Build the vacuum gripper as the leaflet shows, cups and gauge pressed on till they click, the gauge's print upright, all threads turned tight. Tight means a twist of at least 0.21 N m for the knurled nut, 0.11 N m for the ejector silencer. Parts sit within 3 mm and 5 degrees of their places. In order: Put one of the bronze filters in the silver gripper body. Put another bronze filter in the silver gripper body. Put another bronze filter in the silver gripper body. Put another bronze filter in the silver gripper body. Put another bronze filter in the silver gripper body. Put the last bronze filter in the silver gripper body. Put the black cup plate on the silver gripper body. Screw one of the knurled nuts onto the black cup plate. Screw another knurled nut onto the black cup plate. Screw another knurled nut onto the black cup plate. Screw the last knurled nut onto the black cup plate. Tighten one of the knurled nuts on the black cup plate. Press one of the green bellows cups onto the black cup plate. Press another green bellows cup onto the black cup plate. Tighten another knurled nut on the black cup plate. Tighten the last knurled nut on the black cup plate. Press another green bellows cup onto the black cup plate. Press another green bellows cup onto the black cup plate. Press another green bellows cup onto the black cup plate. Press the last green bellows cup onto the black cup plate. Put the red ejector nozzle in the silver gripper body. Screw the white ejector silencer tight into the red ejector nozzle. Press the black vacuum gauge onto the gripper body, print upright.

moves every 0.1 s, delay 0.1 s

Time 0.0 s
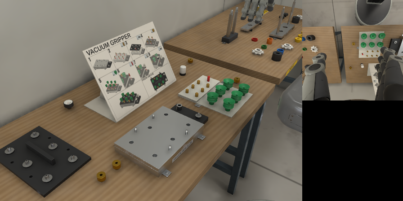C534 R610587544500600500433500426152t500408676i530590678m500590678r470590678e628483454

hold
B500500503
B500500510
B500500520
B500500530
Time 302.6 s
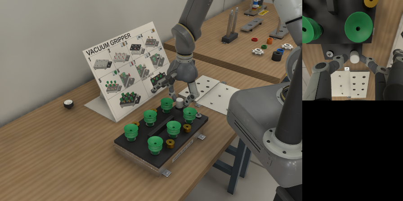C534 R528657487500600500426500567033t500474675i530619662m500530679r470619662e558501451

R481500521i500501499m500495499
R478501505i500503498m500499500r500502498
R487500484i500503497m500501500r500503497
R481500477t500503500
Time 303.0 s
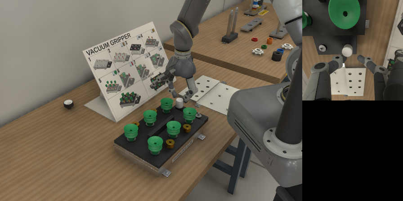C534 R526658494501600500426501567031t500470676i530621660m500524678r470621660e557503454

R476501482t500506499
R494501482t500508499
R519500480t500508498
R523499495t500503499i500501500
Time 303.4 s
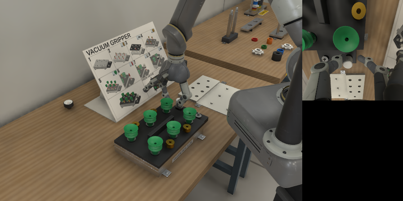C534 R521658484501600500426500567031t500471676i530623658m500525678r470624658e553502449

R514500515t500499500i500501499
R516501522
R520500517m500494499
R503499518m500493498
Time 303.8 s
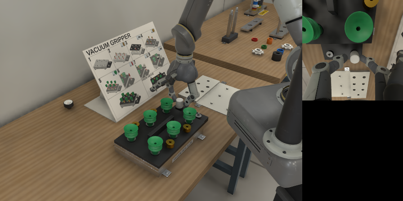C534 R528658487500600500426500567034t500473676i530624658m500530679r470624658e558501451

R481500521
R479501505m500499500r500501499
R487501485i500501500m500501500
R481500478t500503500
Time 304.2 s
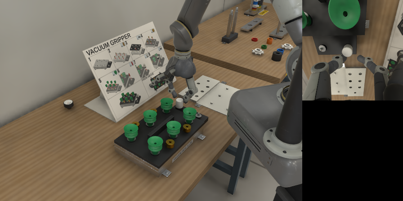C534 R526658494501600500426501567031t500469676i530624657m500524677r470624658e557503454

R476500482t500506499m500501500
R494501481t500509498
R519500480t500509498
R522499495t500503499
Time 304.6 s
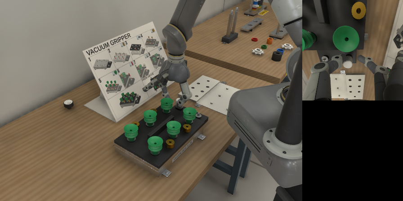C534 R521658484501600500426500567031t500471676i530625657m500525678r470624657e554502449

R513500515t500499500
R516502521
R521501517m500495499
R504499518m500494499
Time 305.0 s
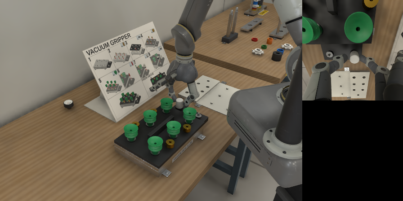C534 R528658487500600500426500567033t500473675i530625657m500530679r470624657e558501451

R482500521m500494499
R478501506m500499500
R487500485
R482499478t500503500
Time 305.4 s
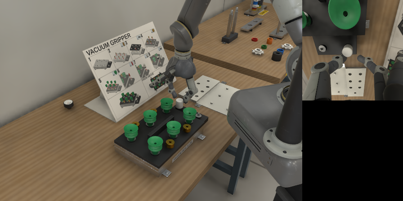C534 R526658494501600500426501567031t500469676i530625657m500524678r470625657e557503454

R477501482t500506499m500501500
R494501481t500508498
R518500480t500509498
R522499495t500503499
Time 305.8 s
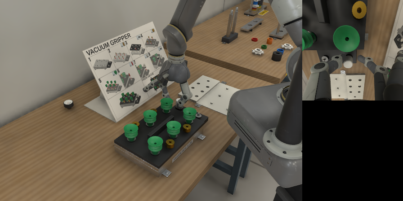C534 R521658485501600500426500567031t500471676i530625657m500525678r470625657e554502450

R513500515t500500501
R516501521
R521500517t500499500m500494499
R504500518t500499500
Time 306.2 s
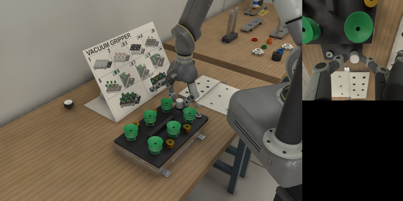C534 R528658487500600500426500567034t500473676i530625657m500530679r470625657e558501452

R481500521m500494499
R478501505m500499500
R487500484m500501500
R482500478
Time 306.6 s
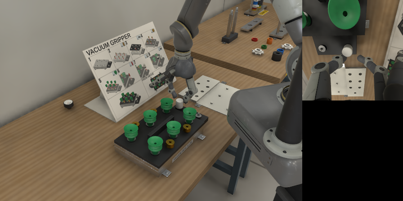C534 R526658494501600500426501567031t500469676i530625657m500524678r470625657e558503454

R477501483t500506499
R494501482t500508498
R518500480t500509498
R522499495t500503499
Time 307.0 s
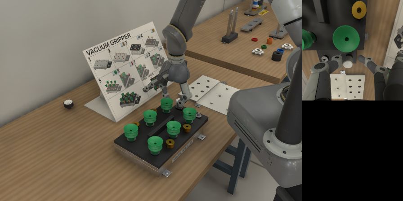C534 R521658485501600500426500567032t500471676i530625657m500526678r470625657e554502450

R514499515t500499500
R516501521
R521501518m500495499
R504500519m500493499
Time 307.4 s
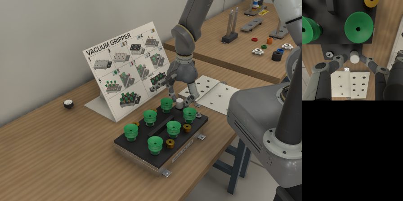C534 R528658487500600500425500567034t500473675i530625657m500530679r470625657e558501452

R481500521
R478500505m500499500
R487500484m500501500
R482500477t500503500
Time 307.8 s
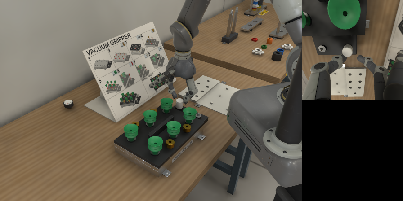C534 R526658494501600500426501567031t500469676i530625657m500524678r470625657e558503455

R476500483t500505499
R493501495t500508499
R517501503t500509498
R520500505t500508498
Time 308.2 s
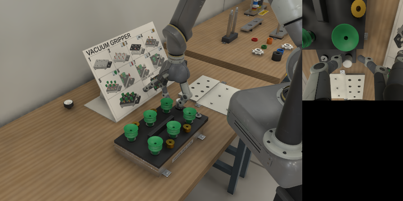C534 R521658486501600500426500567034t500468677i530625657m500525678r470625657e554503451

Rt500507498
hold
hold
Rt500502500m500496500
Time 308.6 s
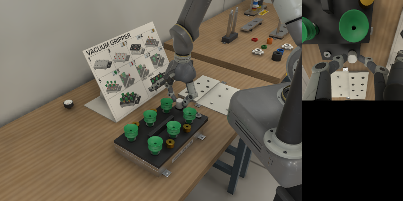C534 R526658488500600500426500567029t500473676i530625657m500525678r470625657e557502452

Rt500500501m500495500
Rt500499500m500495500
Rt500505499m500494498r500499501
Rt500517494i500497503m500479491r500495504
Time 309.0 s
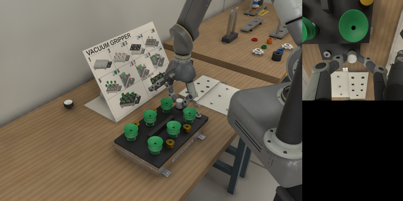C534 R526658488500600500426500567027t500472676i530625657m500522679r470625657e557502452

Rt500527489i500493506m500465482r500493506
R500500500500501500500t500529487i500492507m500461479r500492506
R500499500500506500500t500529487i500492506m500460479r500492506
R500499500500511500500t500528488i500492506r500492506
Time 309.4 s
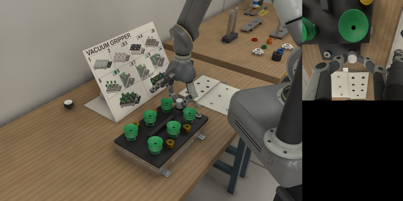C534 R526659488500600500427500569023t500475675i530618663m500521677r470617663e557502452

R500499501500513500500i500492506r500492505
R500499501500514500500i500492505r500492505
R500499500500514500500i500492505r500492505
R500499500500514500500i500496503r500492505
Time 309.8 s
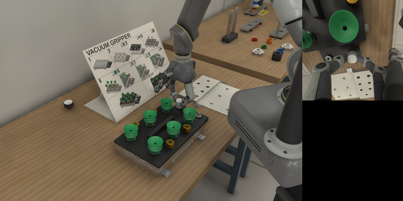C534 R526659488500600500442500582022t500475675i530608670m500521677r470608669e555502451

R500499501500514500500i500494503r500492504
R500499500501513500500i500496502r500492504
R500499500501510500500i500499500r500493504
R500500500499497500500i500497501
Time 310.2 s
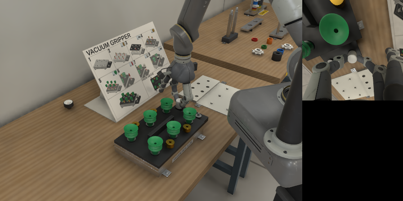C534 R526659488500600501458500591022t500475675i530602673m500521677r470598674e553502450

R500500500499494500500
Ri500495502
Ri500495502
hold
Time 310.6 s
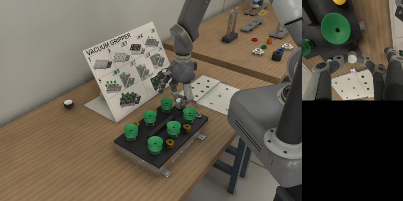C534 R526659488500600500454500589022t500475675i530599675m500521677r470595676e554502450

R500500500500504500500
R501500500500511500500
R501499500500516500500
R501500501500511500500
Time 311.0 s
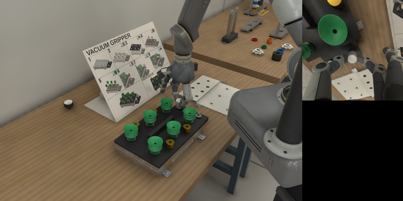C534 R526659488500600500463500593023t500475675i530596676m500521677r470595677e553502450

R500500500
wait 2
Rt500518493m500473488
R499499500500500500500t500504499m500493498
Rt500499500m500501500
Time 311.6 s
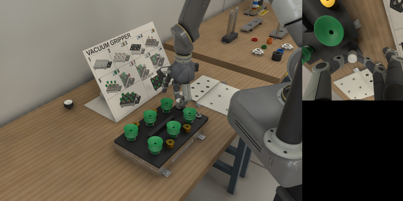C534 R526659488500600500468500595023t500475675i530596676m500521677r470595677e553502449

R499500500t500498500m500502500
Rt500497500m500503500
R499498500t500495500i500504498m500506500r500504498
R500487500500501500500t500490500i500515492m500510500r500516491
R501473500t500492500i500517491r500522486
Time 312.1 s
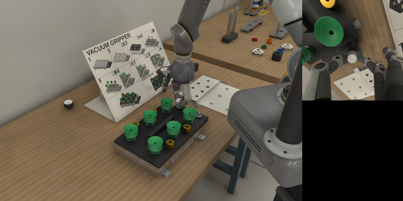C534 R526658488500600500468500595031t500471676i530596675m500525678r470595676e553502449

R501462499t500496500i500516490r500522486
R500458500i500515489r500514490
R500464501i500512491r500509493
R500474500i500509493
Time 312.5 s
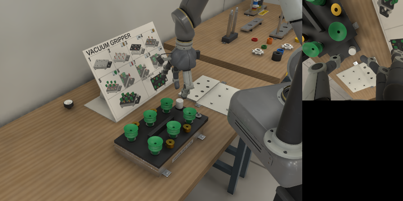C534 R526643488499600500469500595046t500464676i530616664m500533678r470621661e560494440

R500487500r500505496
hold
Rr500502498
hold
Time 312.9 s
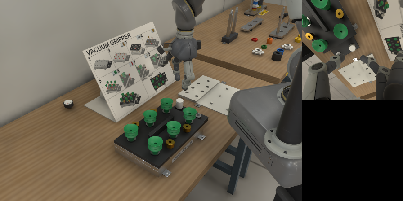C534 R526636488500600500469500595046t500464676i530625657m500534678r470624658e563491436

hold
B500500504
B501500512
B502500522
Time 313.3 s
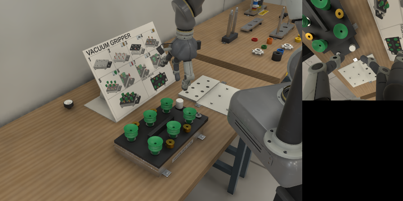C534 R526636488500600500469500595046t500464676i530625657m500534678r470625657e563491437

R499500499 B503500531
B504500539
B505500546
B506500552
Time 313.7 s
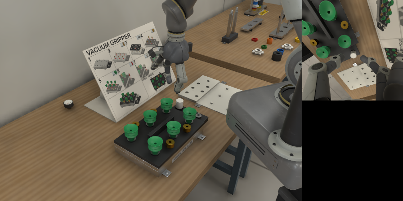C534 R517636481500600500460500592046t500464676i530625657m500534678r470625657e558491434

R499500500 B506500558
B507500565
R500499499 B507500570
B507500573
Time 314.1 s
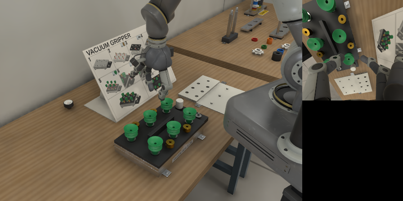C534 R500636467500600500444500583046t500464676i530625657m500534678r470625657e549491428

B508501577
B509501580
B508501580
B508501579
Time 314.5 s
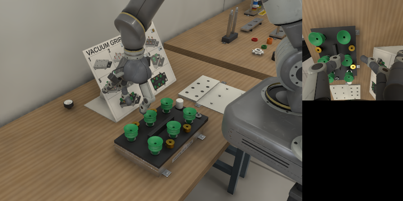C534 R482636444500600500426500568046t500464676i530625657m500534678r470625657e539491418

B508501580
R500500500 B508501578
B508501575
B508501571
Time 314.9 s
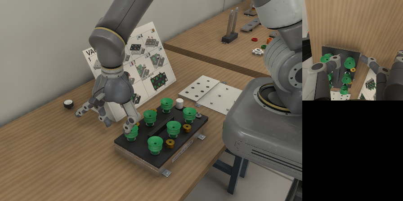C534 R470636417500600500412500548046t500464676i530625657m500534678r470625657e532491405

B507501567
B506501562
B505500556
B505500549
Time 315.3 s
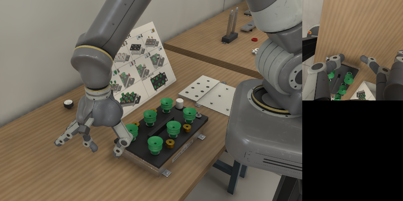C534 R466636391500600500404500528046t500464676i530625657m500534678r470625657e529491393

R500500501 B504500542
B504500534
R500500501 B503500526
B502500517
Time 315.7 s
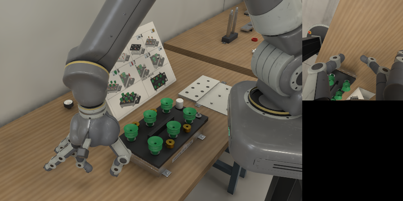C534 R466636375500600500401500515046t500464676i530625657m500534678r470625657e528491385

R500500501 B500500509
hold
hold
hold
